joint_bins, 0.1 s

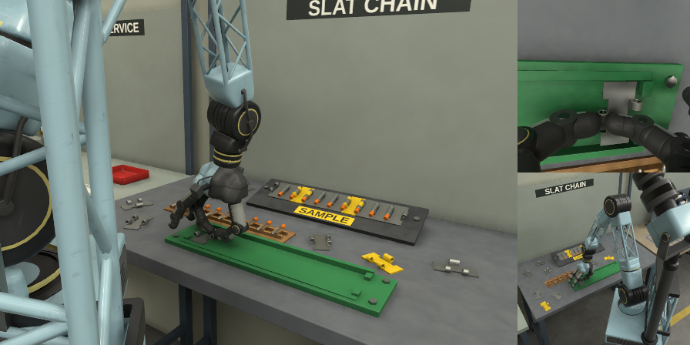R joints 55 25 15 133 14 23 -100, 447 -269 24, 14 14 -98, 68 71 20, 4, tips 0 -15 159, 30 95 176, 0 12 161, -30 95 176. Torso joints 504. Camera -375 -205 394, 95 -19 -26, -19 -98 2

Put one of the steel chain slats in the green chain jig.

128 128 128 128 128 128 128 0 128 128 128 128 128 128 128 128 128 128 128 128 128
